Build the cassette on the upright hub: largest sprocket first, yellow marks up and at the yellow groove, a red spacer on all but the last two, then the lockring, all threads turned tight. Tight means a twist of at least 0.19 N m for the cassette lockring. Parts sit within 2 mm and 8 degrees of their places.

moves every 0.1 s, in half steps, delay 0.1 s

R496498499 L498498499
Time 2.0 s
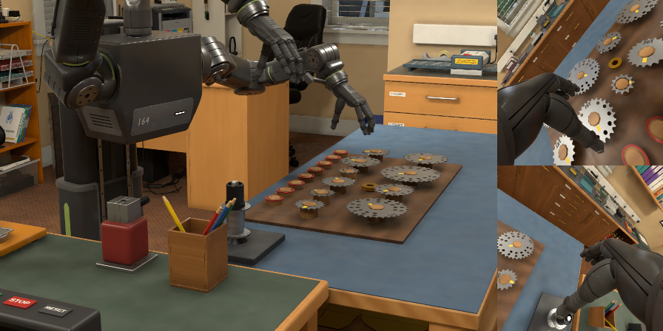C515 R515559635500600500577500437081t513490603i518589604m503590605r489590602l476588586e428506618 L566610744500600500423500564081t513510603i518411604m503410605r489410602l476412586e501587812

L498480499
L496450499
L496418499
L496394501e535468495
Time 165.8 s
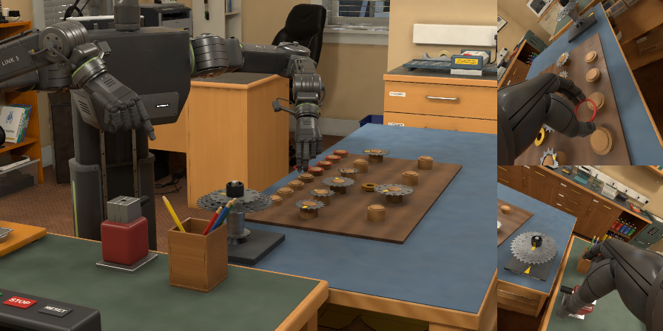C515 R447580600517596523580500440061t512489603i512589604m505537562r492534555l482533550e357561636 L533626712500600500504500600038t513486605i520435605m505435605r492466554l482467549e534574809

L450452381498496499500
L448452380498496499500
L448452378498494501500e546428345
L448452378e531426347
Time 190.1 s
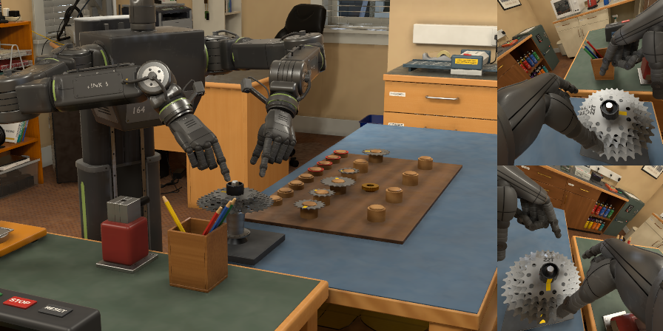C515 R483600608525596516553500415060t513490603i513589604m505537562r492534555l482533549e385567631 L505600616461592493484501599061t513511603i513411604m505464562r492466555l482467549e534558716

hold
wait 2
R499498504 Lm500500501
Li502500500m500499510
Li504500500m499488529
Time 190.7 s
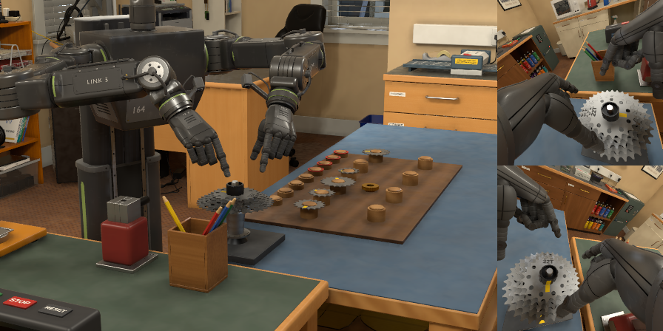C515 R483598608525596516553500415060t513490603i513589604m505537562r492534555l482533550e385566631 L505598616461592493484501599061t513511603i513411604m505464563r492466555l483467550e534557716

Li506500500m499469539
Li505499500m500451532
Lm501462515
Lm501477502
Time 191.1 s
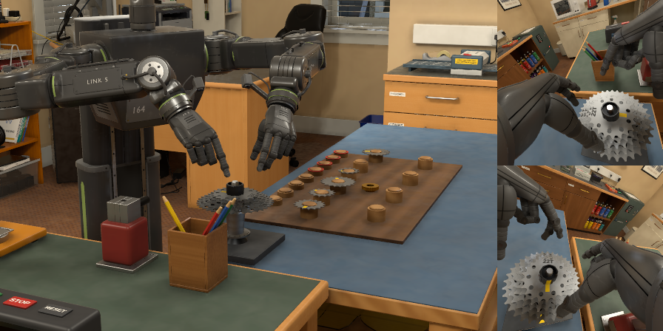C515 R483598608525596516553500415060t513490603i513589604m505537562r492534555l482533550e385566631 L505598616461592493484501599079t513511603i519411604m504427605r492466555l483467550e534557716

Lm501489499
hold
R498496501 L505502520t500495501i500509501m500508500
R490492499500496500500 L514508547501502496500t500489501i500515501m500513500
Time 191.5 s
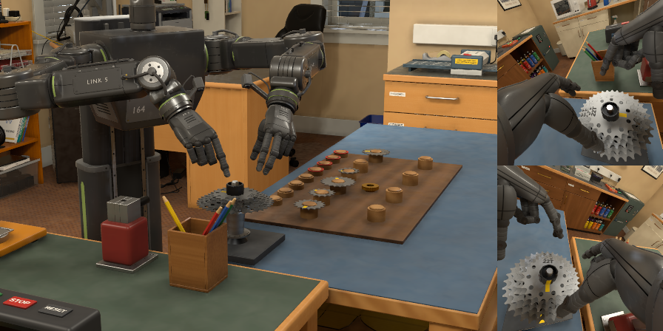C515 R483598608525596516553500415060t513490603i513589604m505537562r492534555l482533550e385566631 L505598616461592493484501599081t513511603i520411604m505411605r492466555l483467550e534557716

R484488498500494500500 L524514579502504492500t500488501i500514501m500512500
R480484497500490500500 L533520606501506490500t500487500i500505500e562484583
R477482494498488499500 L537524624501506490500t499495500i500505500m500505500
R473480493498488499500 L538528633503508488500t499498500i501500500m500501500
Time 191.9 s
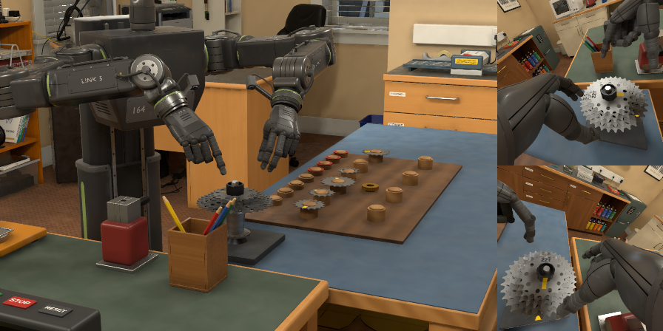C515 R481597607524596517556500417060t513490603i513589604m505537562r492534555l482533550e383566631 L509601628465593493486502599059t513496604i520425605m505424605r492466555l483467550e541556724

R470478490500486500500 L539528637503508488500t500495500i500504500m500504500l500500499
R468478489500484500500 L539530637503508488500t500497500i500502500m500502500l499500500
R466478489500484500500 L541530638503506488500t500495500i500503500m500503500
R466476489500484500500 L539530637505506489500t500501500i500501500m500501500e536508620
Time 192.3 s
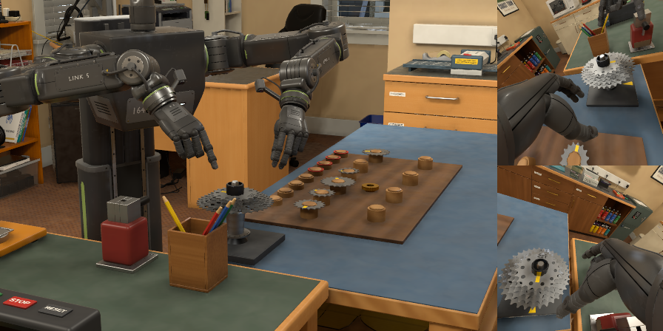C515 R475593605523596519564500423060t513490603i513589604m505537562r492534555l482533550e378565632 L516606651472596495490502599051t513492604i520429605m505428605r492466555l482467550e553555747

R464476488500484500500 L539530639505508489500t500501500i500499500l501500500e527506621
R464476488500482500500 L539530639503508488500t500501500i500499500l501500500
R462476488500482500500 L539530637503508488500
R464476488500482500500 L539530637504508486500
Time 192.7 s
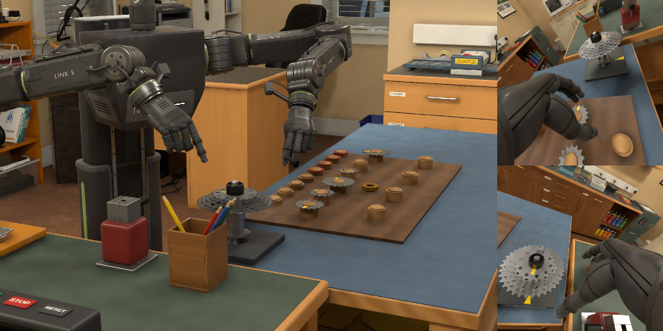C515 R470590603521596521570500428060t513490603i513589604m505537562r492534555l482533550e375565633 L522610670477597497493502600052t512493604i520428605m505429605r492466555l482467550e556556762

R464476488500484500500 L539530637504508486500
R464476488500484500500 L539530637504508486500
R464478488500484500500 L539530637503506488500
R464478488500484500500 L539530637503506488500
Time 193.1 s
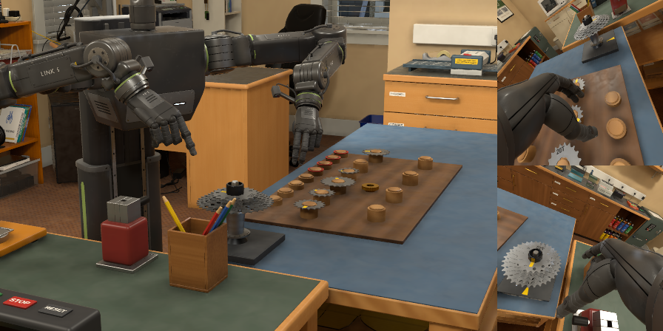C515 R465586601519596523576500435060t513490603i513589604m505537562r492534555l482533550e371564634 L529615691485599498497502600052t512493604i520428605m505429605r492466555l482467550e556560784

R466478489500484500500 L539530637503506488500
R468478489500486500500 L539530637501508488500
R469480492500486500500 L539530637501508488500
R471482492498488499500 L540530635501508488500e408538624
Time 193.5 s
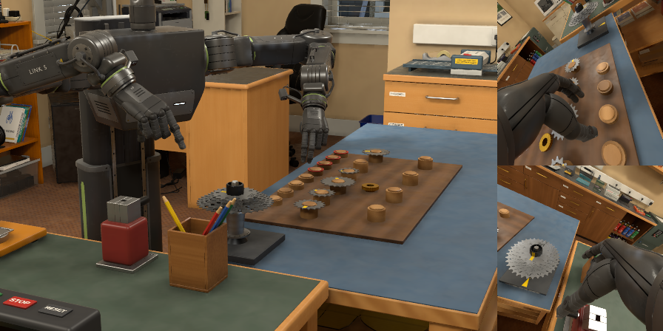C515 R459583598517595524582500442060t513490603i513589604m505537562r492534555l482533550e369564635 L537620715492600499501502600052t512493604i520428605m505429605r492466555l482467550e545567813

R473484493498488499500 L536530626503506488500e408534610
R475486491500490500500 L531530614503506488500e411534590
R477486492500490500500 L524532594e425524569
R481488493499492502500 L518536569502504494500e446516545
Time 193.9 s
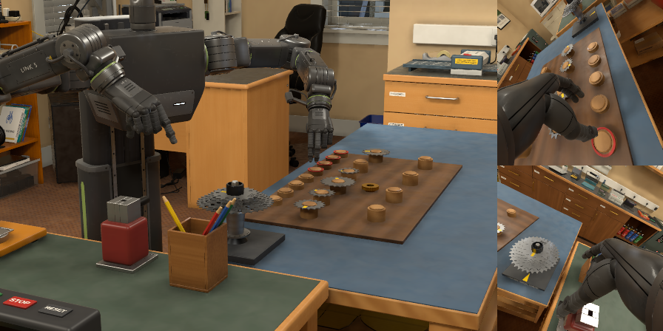C515 R455581597516596525585500447060t513490603i513589604m505537562r492534555l482533550e368563635 L542625732497600499504501600052t512493604i520428605m505429605r492466555l482467550e534571826

R485490494500494500500 L513532545501502496500e468506525
R490494497500496500500 L508522525
hold
hold
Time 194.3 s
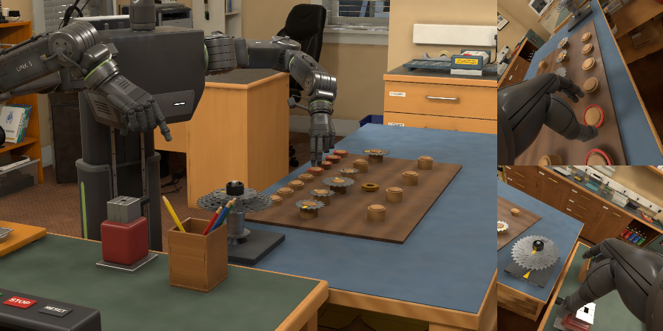C515 R453580596515596525586500450060t513490603i513589604m505537562r492534555l482533550e368563635 L544629738499600499505501600052t512493604i520428605m505429605r492466555l482467550e527573832

L499500504
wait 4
L496500499
hold
hold
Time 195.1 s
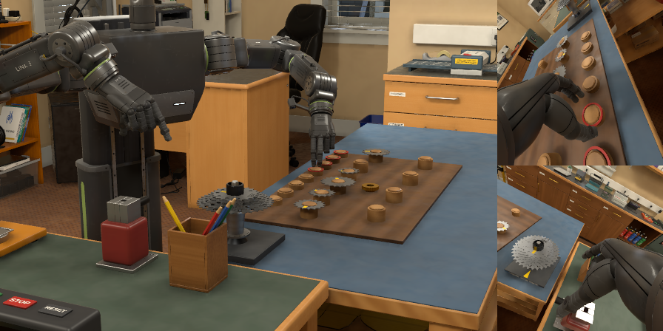C515 R453580596515596525587500450060t513490603i513589604m505537562r492534555l482533550e368563635 L544629739499600500505500600052t512493604i520428605m505429605r492466555l482467550e527573832

hold
hold
L500512500
L500524500501500498500
L500530500
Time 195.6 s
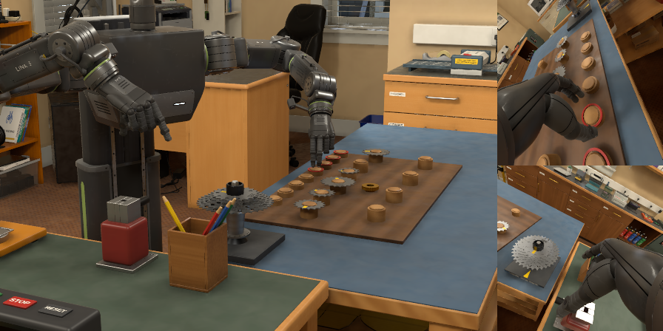C515 R453579596515596525587500450060t513490603i513589604m505537562r492534555l482533550e368563635 L544630738499600500505500600052t512493604i520428605m505429605r492466555l482467550e527572831

L500528500
L498518501
L499510502
hold
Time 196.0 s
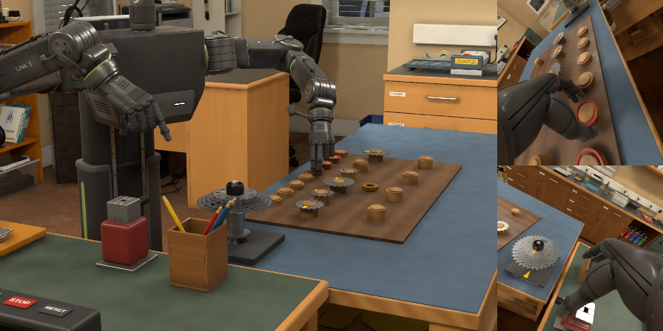C515 R453580596515596525587500450060t513490603i513589604m505537562r492534555l482533550e368563635 L544635738500600500505500600052t512493604i520428605m505429605r492466555l482467550e528572831

hold
hold
Lt500497500i500503500m500503500
Lt500495500i500505500m500505500
Lt500495500i500505500m500505500
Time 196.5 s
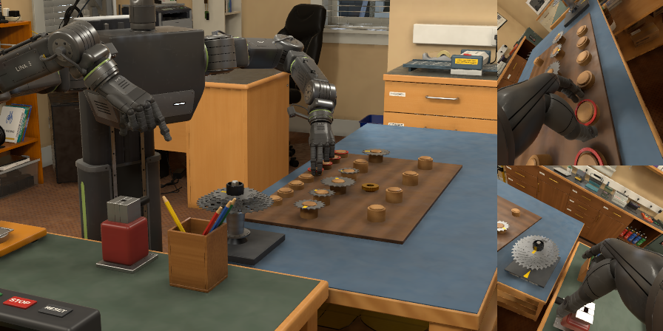C515 R453580596515596525587500450060t513490603i513589604m505537562r492534555l482533550e368563635 L544635738500600500505500600049t513492604i520430605m505430605r492466555l482467550e528572830

Lt500495500i500505500m500505500
Lt500496500i500505500m500505500
Lt500496500
Lt500499500i500501500m500501500
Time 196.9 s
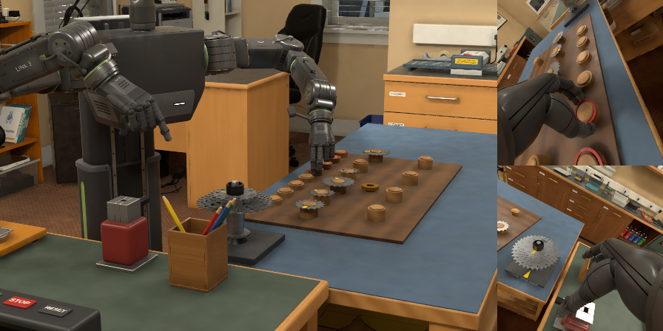C515 R453580596515596525587500450060t513490603i513589604m505537562r492534555l482533550e368563635 L544635738500600500505500600039t513487605i520435605m505436605r492466555l482467550e528572830

Li500499500m500499500l500500499
Lr499500499
Lt500498500i500501500m500501500
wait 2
L498496501
L498490501
L498478499
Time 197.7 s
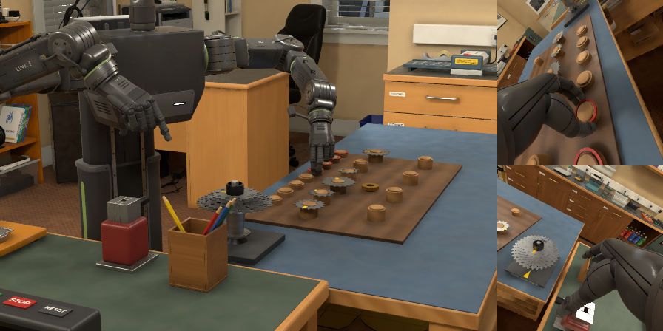C515 R453580596515596525587500450060t513490603i513589604m505537562r492534555l482533550e368563635 L544635738500600500505500600038t513487605i520436605m505437605r491466554l482467549e528572831

L496466493
L486462469500498500500
L474464443
L464466413500496500500
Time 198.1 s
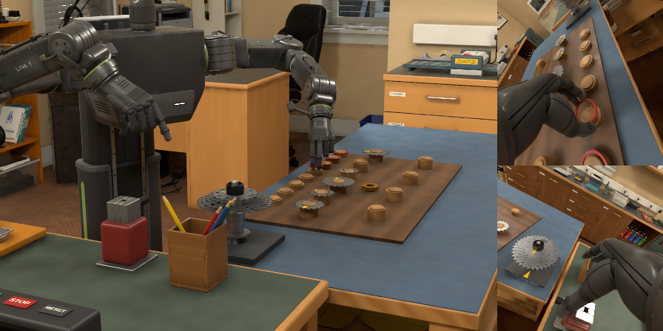C515 R453579596515596525587500450060t513490603i513589604m505537562r492534555l482533550e368563635 L543630736500600500505500600038t513487605i520436605m505437605r491466554l482467549e531571829

R498500499 L457466393500494500500
L452466381498492499500
L447466376498492499500
L445466373498492499500
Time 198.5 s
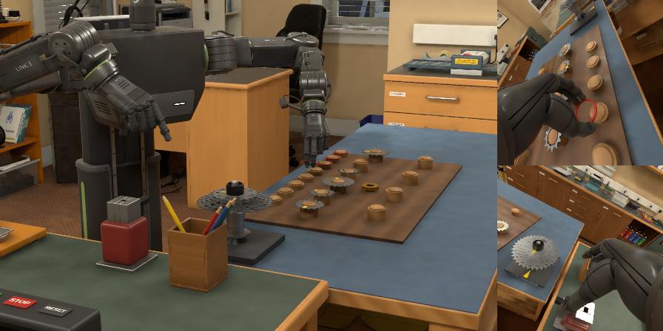C515 R453580596515596525587500450060t513490603i513589604m505537562r492534555l482533550e368563635 L538626722500600501502499600038t513487605i520436605m505437605r491466554l482467549e541568818

L444466373498492499500e574458344
L444466373498492499500e560456340
L444466373498492499500e543456334
L446466371498492499500e527460333
